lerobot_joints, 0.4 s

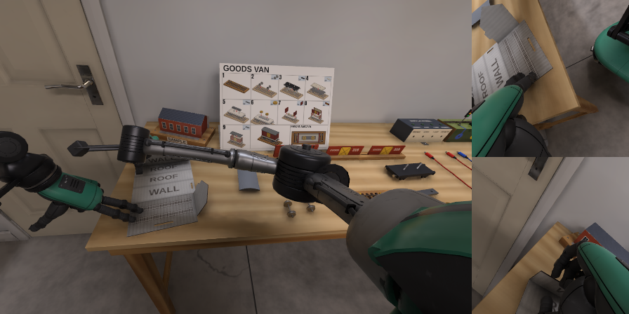R joints 73 23 -73 86 20 -75 78, 648 -42 39, 25 4 -97, 94 -23 24, 15, tips 17 23 107, 19 63 103, 6 44 74, -10 40 66, -21 39 59. L joints 85 37 -82 87 94 -78 -53, 508 109 14, 7 31 -95, 18 93 31, 96, tips 17 30 115, 25 -147 93, 3 -162 89, -8 -30 78, -19 -32 73. Torso joints 232. Base. Camera 133 -45 435, 65 -42 -62, -50 -87 7
{"right_j1.pos": 73.4, "right_j2.pos": 22.8, "right_j3.pos": -72.7, "right_j4.pos": 86.1, "right_j5.pos": 19.6, "right_j6.pos": -75.4, "right_j7.pos": 77.8, "right_grip.pos": 16, "right_thumb_x.pos": 17.1, "right_thumb_y.pos": 23.2, "right_thumb_z.pos": 106.6, "right_index_x.pos": 18.7, "right_index_y.pos": 63.4, "right_index_z.pos": 102.6, "right_middle_x.pos": 6.3, "right_middle_y.pos": 43.6, "right_middle_z.pos": 74.2, "right_ring_x.pos": -9.7, "right_ring_y.pos": 39.8, "right_ring_z.pos": 66.3, "right_little_x.pos": -21.2, "right_little_y.pos": 39.1, "right_little_z.pos": 59.4, "left_j1.pos": 84.9, "left_j2.pos": 37.0, "left_j3.pos": -81.7, "left_j4.pos": 86.9, "left_j5.pos": 94.2, "left_j6.pos": -78.0, "left_j7.pos": -53.3, "left_grip.pos": 100, "left_thumb_x.pos": 16.7, "left_thumb_y.pos": 29.6, "left_thumb_z.pos": 114.9, "left_index_x.pos": 24.6, "left_index_y.pos": -146.7, "left_index_z.pos": 93.0, "left_middle_x.pos": 2.8, "left_middle_y.pos": -161.9, "left_middle_z.pos": 88.9, "left_ring_x.pos": -8.4, "left_ring_y.pos": -30.3, "left_ring_z.pos": 77.7, "left_little_x.pos": -18.6, "left_little_y.pos": -32.3, "left_little_z.pos": 72.6, "t1.pos": 231.7, "forward.pos": 0.0, "left.pos": 0.0, "turn_left.pos": 0.0}

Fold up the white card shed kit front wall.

{"right_j1.pos": 72.1, "right_j2.pos": 22.8, "right_j3.pos": -74.8, "right_j4.pos": 85.3, "right_j5.pos": 12.7, "right_j6.pos": -72.5, "right_j7.pos": 80.9, "right_grip.pos": 7, "right_thumb_x.pos": 17.9, "right_thumb_y.pos": 31.2, "right_thumb_z.pos": 106.7, "right_index_x.pos": 18.1, "right_index_y.pos": 60.7, "right_index_z.pos": 107.7, "right_middle_x.pos": 5.8, "right_middle_y.pos": 43.6, "right_middle_z.pos": 74.0, "right_ring_x.pos": -9.7, "right_ring_y.pos": 39.5, "right_ring_z.pos": 65.9, "right_little_x.pos": -20.7, "right_little_y.pos": 39.2, "right_little_z.pos": 59.4, "left_j1.pos": 85.5, "left_j2.pos": 35.0, "left_j3.pos": -83.8, "left_j4.pos": 85.6, "left_j5.pos": 91.3, "left_j6.pos": -79.2, "left_j7.pos": -51.2, "left_grip.pos": 100, "left_thumb_x.pos": 16.8, "left_thumb_y.pos": 29.7, "left_thumb_z.pos": 114.9, "left_index_x.pos": 30.4, "left_index_y.pos": -150.9, "left_index_z.pos": 85.8, "left_middle_x.pos": 5.2, "left_middle_y.pos": -157.8, "left_middle_z.pos": 96.6, "left_ring_x.pos": -9.4, "left_ring_y.pos": -30.1, "left_ring_z.pos": 78.3, "left_little_x.pos": -17.1, "left_little_y.pos": -32.5, "left_little_z.pos": 72.3, "t1.pos": 230.9, "forward.pos": 0.2, "left.pos": 0.0, "turn_left.pos": 0.0}
